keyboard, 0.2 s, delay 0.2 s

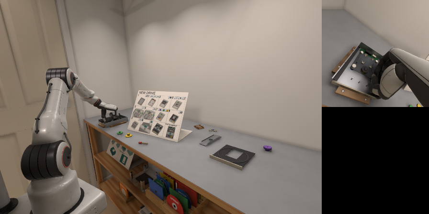R -410 397 1232, 8 100 4, 80 -9 59, 5, tips 24 49 154, 25 86 157, 9 63 101, -14 59 91, -31 56 80. Base. Camera 419, -2 23 97, 100 7 0

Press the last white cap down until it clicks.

> r2 x1 middle 0 -1 1 little 0 -1 1
